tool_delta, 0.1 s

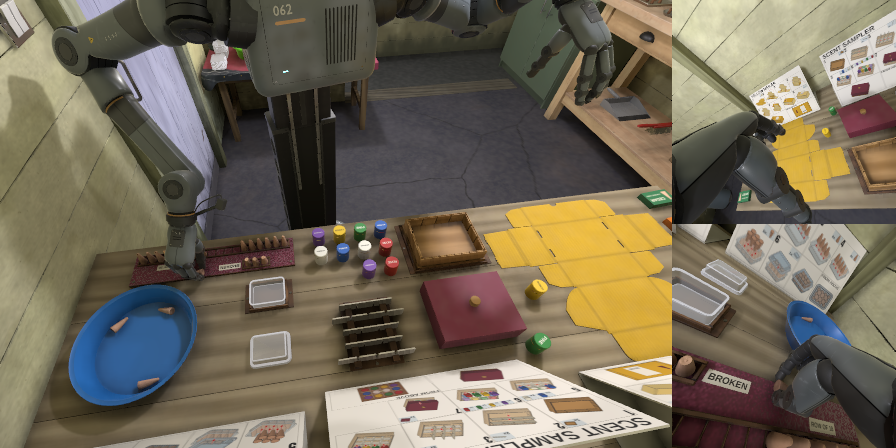R -352 707 412, 1 100 1, -13 1 -99, 4, tips 17 32 124, 25 62 125, 6 43 70, -13 40 62. L 442 325 615, 1 100 -1, -50 1 86, 96, tips 17 13 122, 29 -106 123, 6 -107 125, -18 -107 121. Base. Camera 1551, 0 78 62, 100 1 0

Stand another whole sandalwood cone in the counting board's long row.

R500500500500500500502t500498500i500502500m500500500r500500500 B500500500
